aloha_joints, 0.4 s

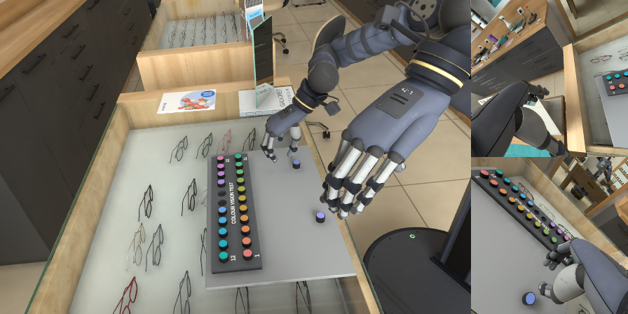R joints 25 55 -33 128 27 -89 62, 478 -275 860, 3 0 -100, 97 -26 3, 28, tips 15 25 124, 23 68 125, 7 68 126, -10 40 66, -22 39 60. L joints 93 30 -65 94 62 -97 56, 600 112 1116, 0 0 -100, -100 0 0, 96, tips 15 12 123, 21 -106 124, 4 -106 125, -13 -107 122, -28 -104 102. Torso joints 648. Base. Camera 886 356 1435, -32 -73 -61, -88 46 -9
[1.629, 0.519, -1.141, 1.638, 1.075, -1.701, 0.976, 1.00, 0.015, 0.012, 0.123, 0.021, -0.106, 0.124, 0.004, -0.106, 0.125, -0.013, -0.107, 0.122, -0.028, -0.104, 0.102, 0.432, 0.951, -0.581, 2.240, 0.476, -1.556, 1.083, 0.29, 0.015, 0.025, 0.124, 0.023, 0.068, 0.125, 0.007, 0.068, 0.126, -0.010, 0.040, 0.066, -0.022, 0.039, 0.060, 0.648, 0.000, 0.000, 0.000]

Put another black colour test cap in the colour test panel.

[1.629, 0.519, -1.142, 1.638, 1.074, -1.700, 0.977, 1.00, 0.015, 0.012, 0.123, 0.021, -0.106, 0.124, 0.004, -0.106, 0.125, -0.013, -0.107, 0.122, -0.028, -0.104, 0.102, 0.331, 0.991, -0.599, 2.354, 0.418, -1.563, 1.162, 0.28, 0.015, 0.026, 0.124, 0.023, 0.068, 0.125, 0.007, 0.068, 0.126, -0.010, 0.040, 0.065, -0.021, 0.039, 0.059, 0.648, 0.000, 0.000, 0.000]
